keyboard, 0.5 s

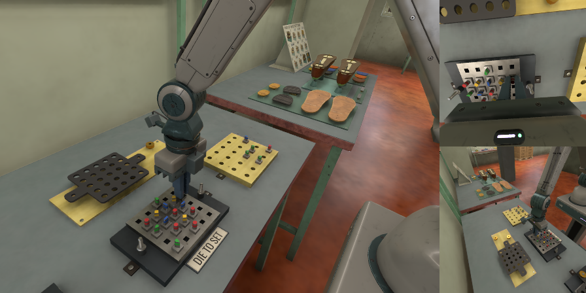R -50 395 408, 0 100 0, 54 0 84, 8. Base. Camera 448, 5 55 83, 100 -9 0

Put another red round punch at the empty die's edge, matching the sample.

> z15
